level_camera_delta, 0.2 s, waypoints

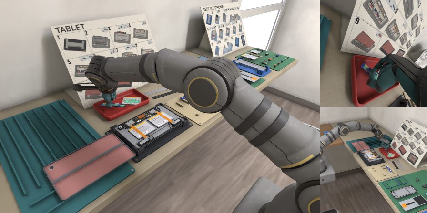R -161 428 616, 0 100 0, 3 0 100, 0, tips 15 31 90, 16 47 92, 6 38 52. Base. Camera 1303, 2 57 82, 100 -4 0

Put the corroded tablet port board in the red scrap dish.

R500510500499499499501t500506497i501495497m500500501 B500501500
